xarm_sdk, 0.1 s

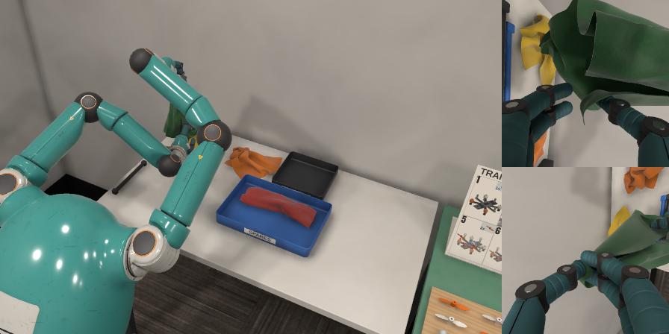R 625 2 383, 79 -1 -62, -62 2 -79, 0, tips 0 -6 146, 12 3 147, -12 4 148. L 626 -23 170, 94 26 -20, 19 6 98, 28, tips 0 23 146, 12 -22 146, -12 -22 146. Base. Camera -546 -745 1163, 71 29 -64, 42 -91 5
right.set_servo_cartesian([625.3, 2.0, 383.5, -128.1, 0.5, -91.1])
right.set_gripper_position(0)
right.move_thumb(0.0, -6.3, 145.7)
right.move_index(11.5, 3.2, 147.0)
right.move_middle(-11.5, 4.0, 147.8)
left.set_servo_cartesian([626.4, -22.6, 169.5, 101.6, 0.5, 105.4])
left.set_gripper_position(188)
left.move_thumb(0.0, 23.2, 145.8)
left.move_index(11.5, -21.9, 146.3)
left.move_middle(-11.5, -21.6, 146.4)
base.move(0.0, 0.0, 0.0)

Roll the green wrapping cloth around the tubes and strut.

right.move_thumb(0.0, 20.7, 129.0)
right.move_index(11.5, -17.8, 135.4)
right.move_middle(-11.5, -20.1, 134.8)
left.set_servo_cartesian([626.6, -22.7, 169.5, 101.6, 0.5, 105.4])
left.set_gripper_position(176)
left.move_thumb(0.0, 20.7, 145.8)
left.move_index(11.5, -19.9, 146.3)
left.move_middle(-11.5, -19.7, 146.4)
base.move(0.0, -0.2, 0.0)
